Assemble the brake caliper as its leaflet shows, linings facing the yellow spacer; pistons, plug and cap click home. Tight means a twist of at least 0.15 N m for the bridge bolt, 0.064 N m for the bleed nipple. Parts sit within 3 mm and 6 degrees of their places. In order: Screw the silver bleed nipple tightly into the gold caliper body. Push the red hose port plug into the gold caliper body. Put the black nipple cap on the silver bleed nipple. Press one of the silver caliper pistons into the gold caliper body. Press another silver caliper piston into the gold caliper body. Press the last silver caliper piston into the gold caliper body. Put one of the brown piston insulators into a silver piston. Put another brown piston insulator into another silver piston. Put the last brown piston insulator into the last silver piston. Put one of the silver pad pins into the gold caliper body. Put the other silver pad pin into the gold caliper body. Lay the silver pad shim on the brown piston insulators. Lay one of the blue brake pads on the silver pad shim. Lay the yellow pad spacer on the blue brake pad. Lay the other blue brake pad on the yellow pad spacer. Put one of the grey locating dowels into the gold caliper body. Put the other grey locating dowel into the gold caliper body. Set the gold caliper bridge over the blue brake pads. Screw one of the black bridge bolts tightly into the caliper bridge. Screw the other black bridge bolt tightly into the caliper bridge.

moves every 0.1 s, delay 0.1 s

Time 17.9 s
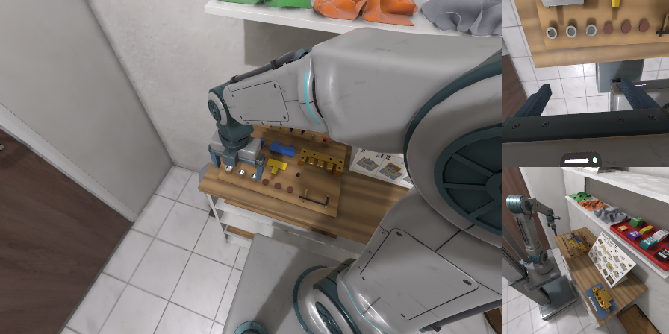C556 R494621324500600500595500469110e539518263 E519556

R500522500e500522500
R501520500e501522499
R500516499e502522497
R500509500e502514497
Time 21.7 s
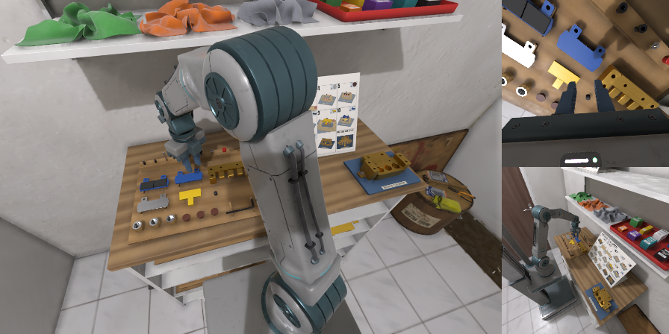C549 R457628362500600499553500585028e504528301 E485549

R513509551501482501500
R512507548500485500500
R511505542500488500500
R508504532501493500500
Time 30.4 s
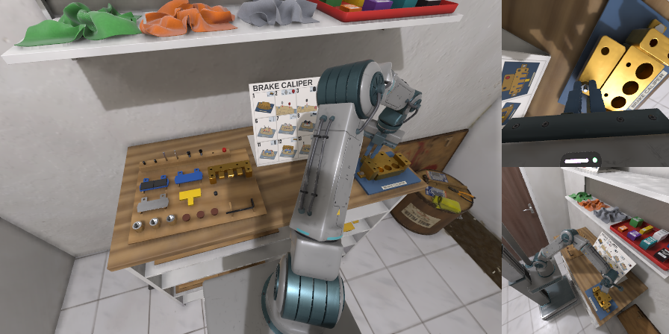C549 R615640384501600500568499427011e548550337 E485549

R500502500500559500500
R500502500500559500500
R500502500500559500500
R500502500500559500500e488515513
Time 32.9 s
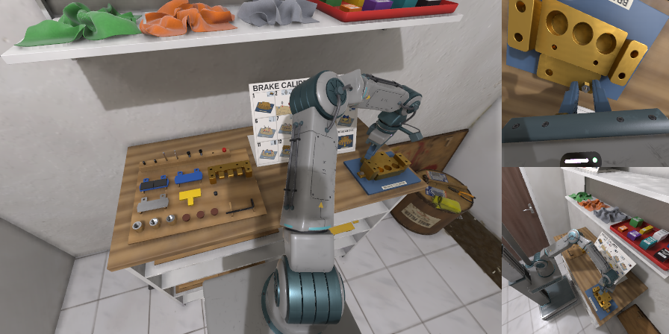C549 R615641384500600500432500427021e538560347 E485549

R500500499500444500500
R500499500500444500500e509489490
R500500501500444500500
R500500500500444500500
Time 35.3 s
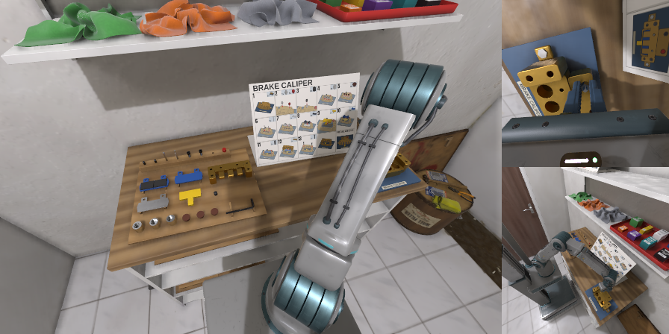C549 R615641384500600499486501599011e563544324 E485549

hold
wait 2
R500501500501523500500
R500501500500546500500
R500501500500557500500
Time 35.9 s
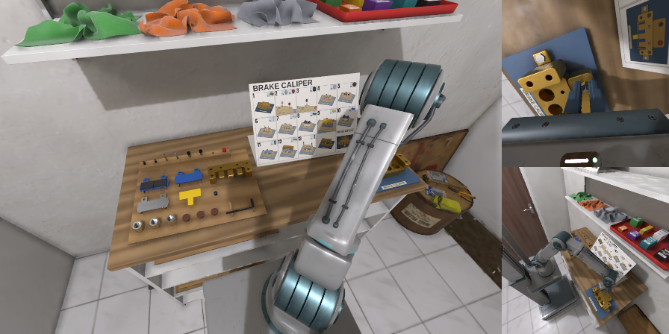C549 R615641384500600500517500599011e562545326 E485549

R500501500500557500500e485504512
R500501500500557500500
R500501500500557500500
R500501500500557500500
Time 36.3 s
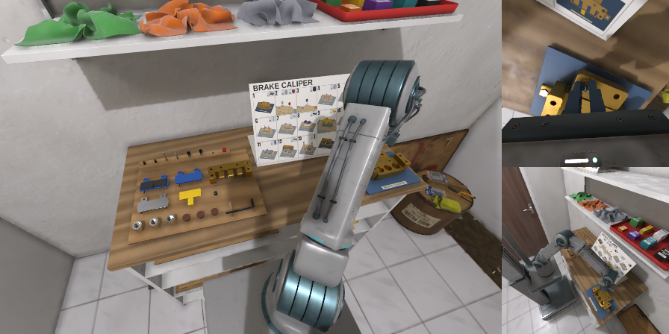C549 R615641384500600500577500563011e557545329 E485549

R500501500500558500500
R500501500500558500500
R500501500500557500500
R500501500500557500500e486509514
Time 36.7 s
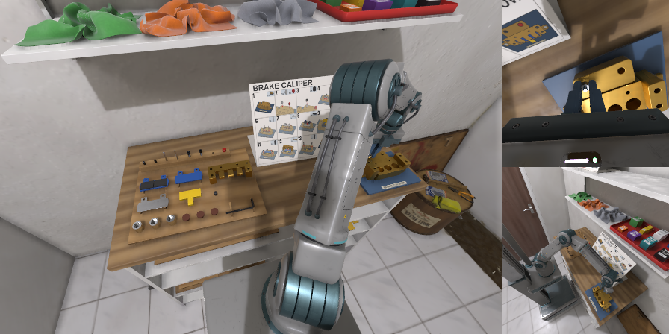C549 R615641384500600500599500486011e552547333 E485549

R500501500500557500500
R500501500500557500500
R500501500500557500500
R500501500500558500500
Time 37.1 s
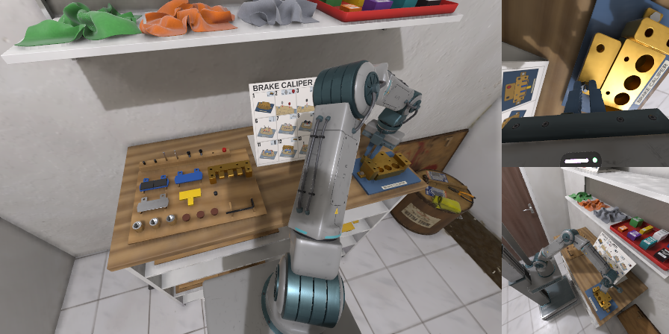C549 R615641384500600500558500418011e547551338 E485549

R501501500500558500500e488513513
R501501500500557500500
R501501500500557500500
R501501500500557500500
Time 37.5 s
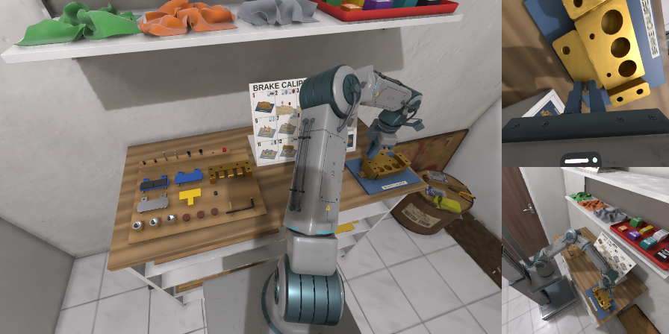C549 R615641384500600500469500405011e541556344 E485549

R501501500500557500500e489515513
R501501500500557500500
R501501500500557500500
R501502500500558500500
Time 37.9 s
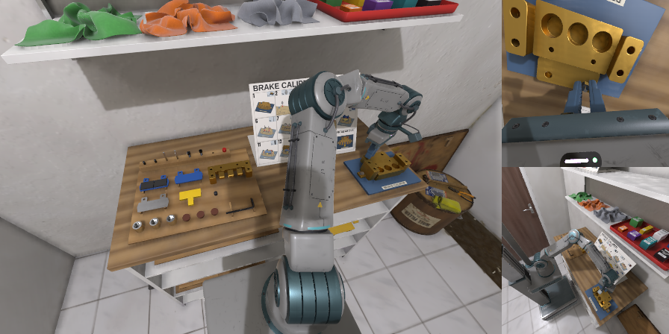C549 R615641384500600500415500448011e538561348 E485549

R501502500500558500500e491517511
R501502500500557500500
R501502500500553500510
R500502500500535500500
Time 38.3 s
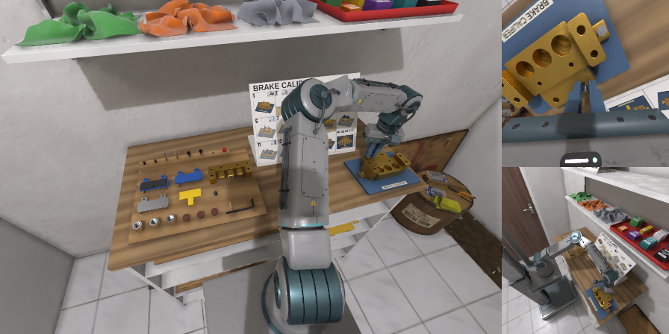C549 R615641384500600500404500527011e535567352 E485549

R500501499499514500500
hold
hold
hold
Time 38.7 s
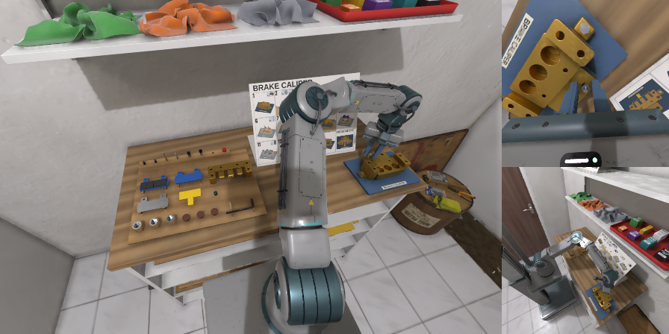C549 R615641384500600500412500547021e534569353 E485549

R500500500500477500500
R500500500500455500500e504490494
R500500500500445500500
R500500500500444500500
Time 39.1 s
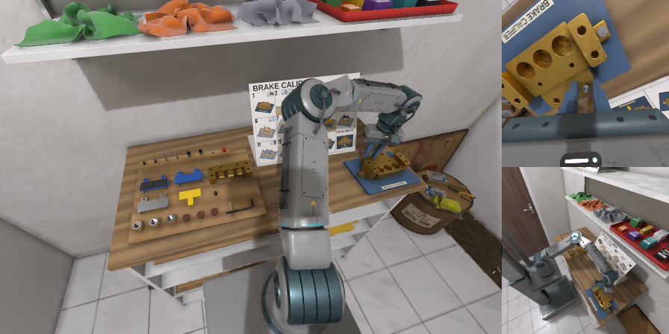C549 R615641384500600499400500498021e535566351 E485549

R500500500500444500500
R500499500500444500500e507487491
R499500501500443500500
R499500500500443500500
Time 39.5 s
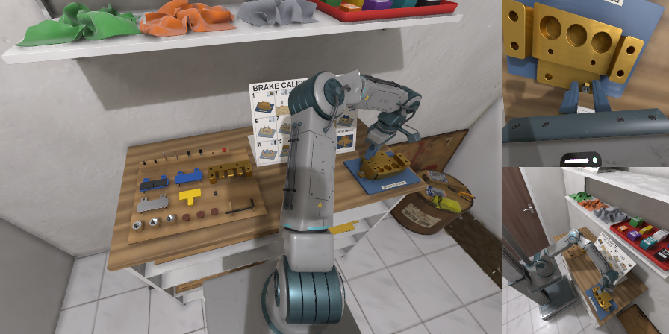C549 R615641384501600500432500426021e539560347 E485549

R501499499500444500500
R500499500500444500500e510489490
R500500500500444500500
R500500500500444500500
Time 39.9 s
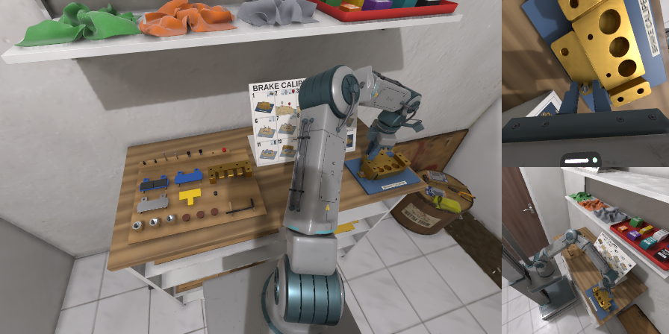C549 R615641384501600500496500400021e542555343 E485549

R500499500500444500500
R500499500500444500500
R500500500499444500500
R500500500499444500500e511494491
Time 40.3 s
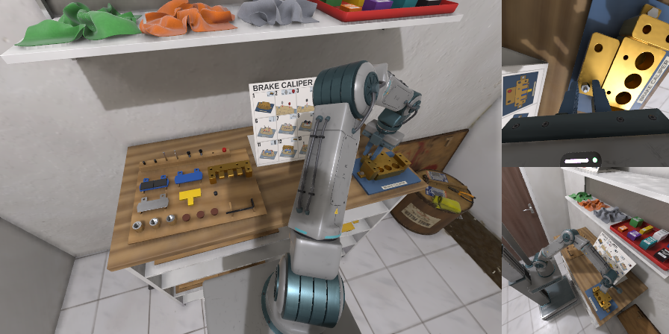C549 R615641384501600500569500428021e547551338 E485549

R500500500500444500500
R499500500500444500500
R500499500500444500500
R500499500500444500500e511495491
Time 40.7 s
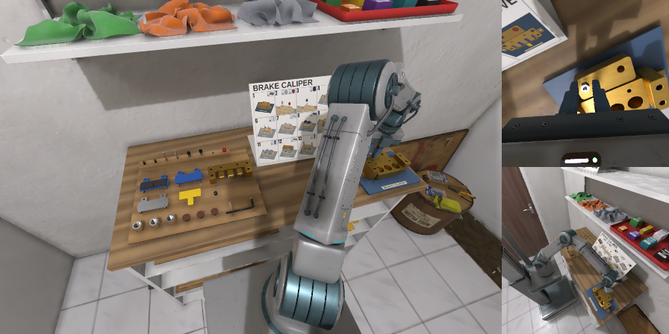C549 R615641384501600500599499510021e553547332 E485549

R500500500500444500500
R500500500500444500500
R500500500500444500500
R500500500500444500500
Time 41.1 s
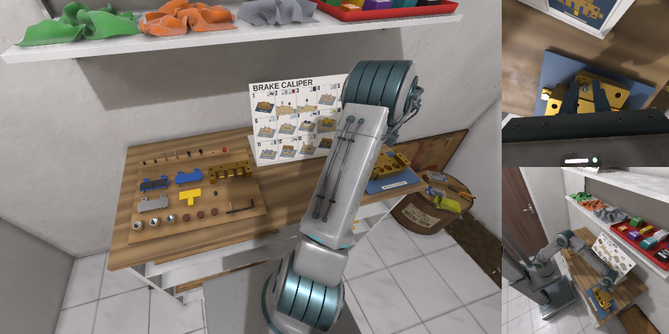C549 R615641384501600500562500579021e558545328 E485549

R500500500500444500500
R500499500500447500500
R500499500500466500500
R500500500500487500500
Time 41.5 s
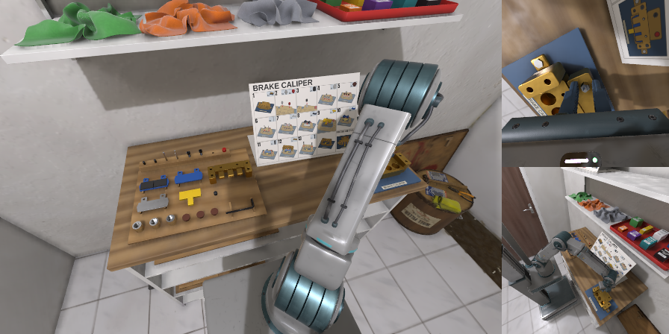C549 R615641384500600500501500600021e562544325 E485549

R500500500500498500500
R500500500500500500479
hold
hold
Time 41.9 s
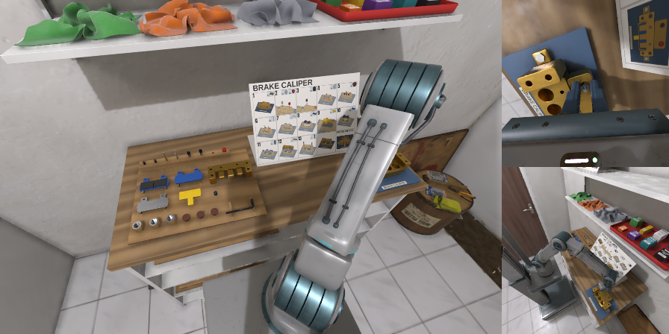C549 R615641384501600500496500600011e563544325 E485549

hold
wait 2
R500501500500523500500e492501506
R500501500500545500500
R500501500500555500500
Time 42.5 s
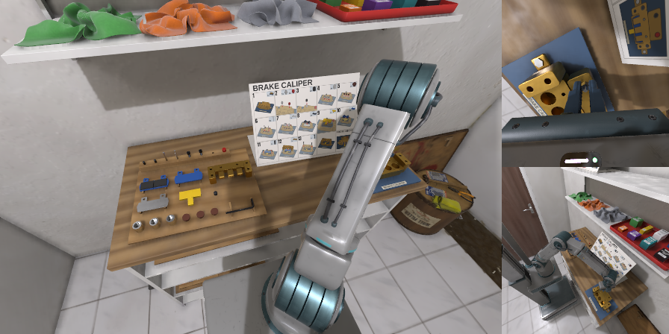C549 R615641384500600500517500599011e562545326 E485549

R500501500500556500500
R500501500500557500500
R500501500500557500500
R500501500500556500500
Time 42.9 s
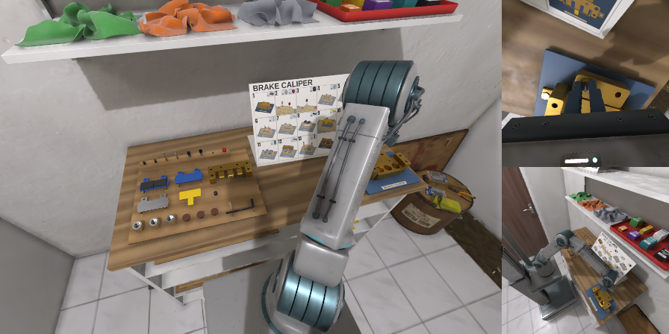C549 R615641384500600500582500557011e557546329 E485549

R500501500500556500500e486507513
R500501500500556500500
R500501500500556500500
R500501500500557500500
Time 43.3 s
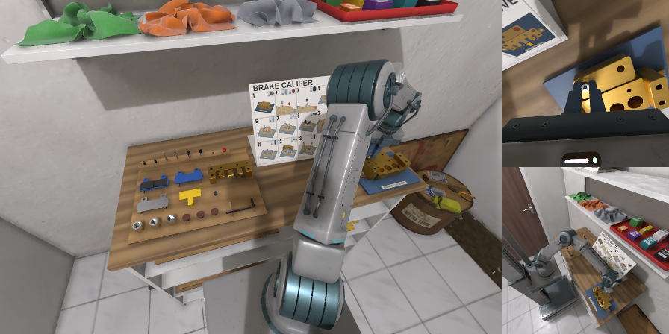C549 R615641384500600500598500480011e551548334 E485549

R500501500500557500500
R500501500500556500500
R501501500500556500500e487511514
R501501500500556500500
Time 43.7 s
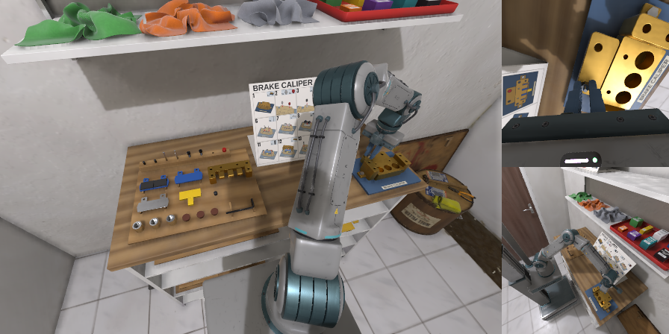C549 R615641384500600500545500410011e545552340 E485549

R501501500500556500500
R501501500500557500500
R501501500500557500500
R501501500500556500500e489515512
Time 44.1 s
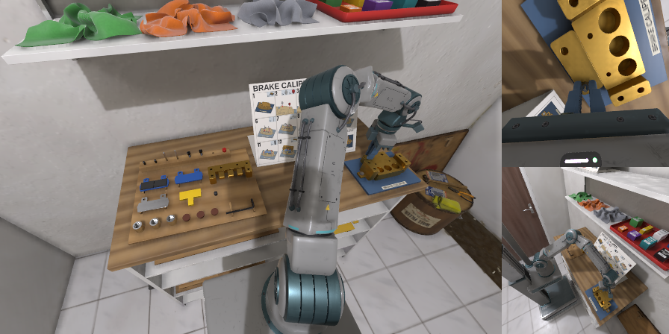C549 R615641384500600500475500403011e542555343 E485549

R501501500500556500500
R501501500500556500500
R501501500500556500500
R501501499500557500500e491516512
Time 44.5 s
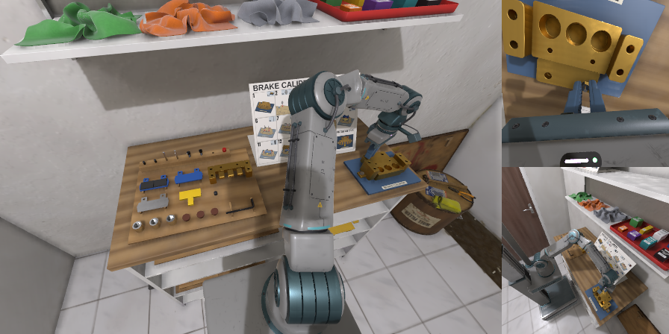C549 R615641384500600500413500450011e538561348 E485549

R501502499500557500500
R501502499499556500500
R501501499499552500510
R500501499500534500500
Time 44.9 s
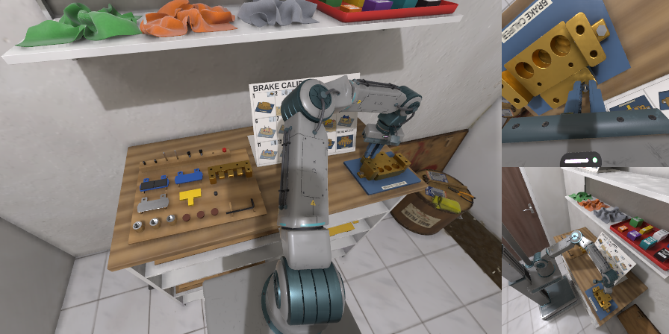C549 R615641384500600500404500528011e535567352 E485549

R500501499500514500500
hold
hold
hold
R500500500500478500500e501498498
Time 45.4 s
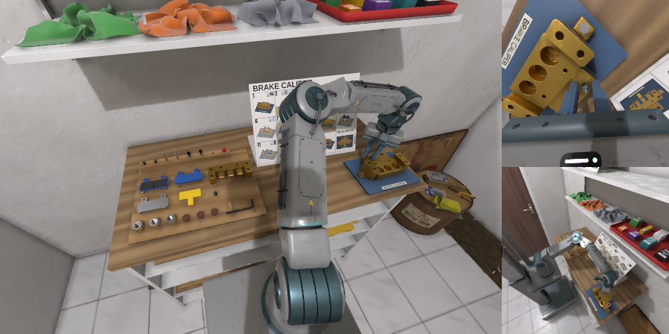C549 R615642384500600500412500547021e534569353 E485549

R500500500500456500500
R500500500500446500500
R500500500500445500500
R500500500500445500500e506487492
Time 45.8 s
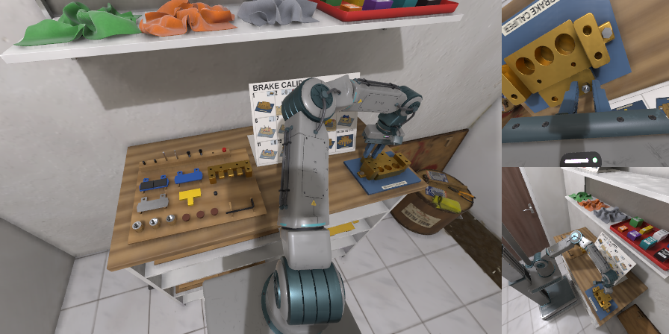C549 R615641384500600500400500500021e535566351 E485549

R500499500500445500500
R500500500500445500500
R500500500500445500500
R500500500500446500500
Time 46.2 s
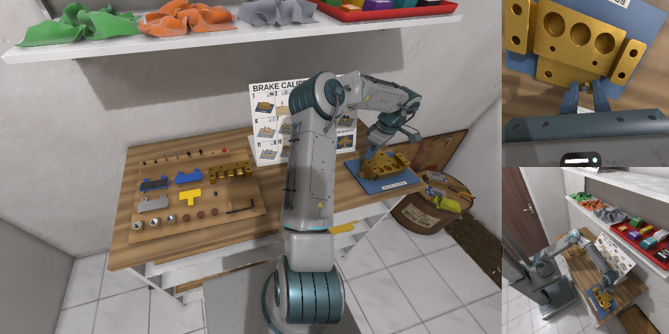C549 R615642384500600500429500429021e539560347 E485549

R499499500500446500500
R500499500500445500500e509490490
R500500500500445500500
R500500500500445500500
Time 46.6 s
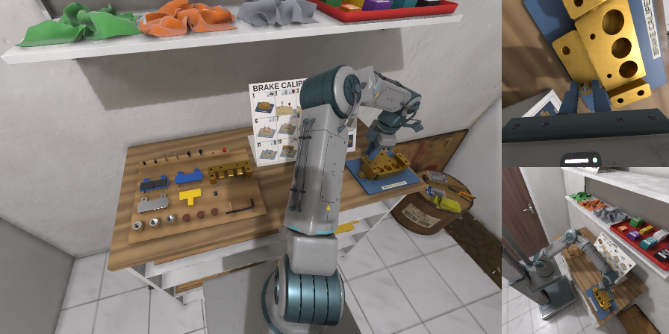C549 R615642384500600500510500400021e544554342 E485549

R500499500500445500500
R500499500500445500500
R500500500500449500500
R500500500500467500500e505497496
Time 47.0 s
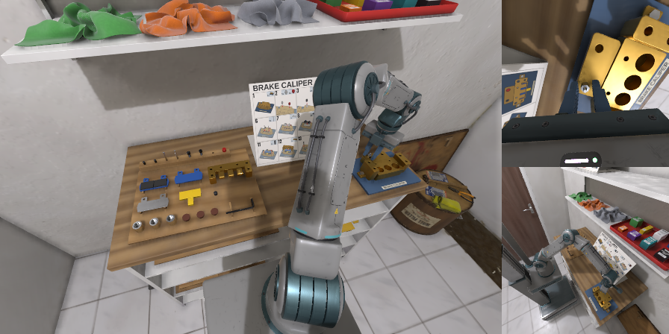C549 R615641384500600500571500430021e548551338 E485549

hold
hold
R500500499500500500479
hold
